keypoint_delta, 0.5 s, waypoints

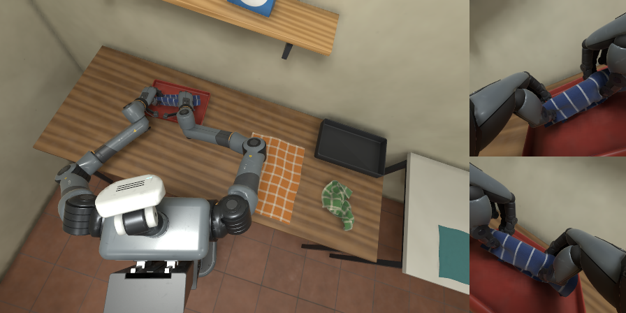R -154 1072 671, -18 91 38, 7 -37 93, 14, tips 16 25 124, 24 55 125, 6 57 126, -13 40 65. L -268 1071 681, 25 90 34, -6 37 -93, 11, tips 17 -30 124, 24 -58 125, 6 -58 125, -13 -40 65. Base. Camera 1146, 11 94 33, 99 -11 0

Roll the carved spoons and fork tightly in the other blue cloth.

R496512491500498500499510475t500505499i500499500m500498499r500500499 L497511493499502489499508481t500498500i500502499m500500500r500500500 B500500500
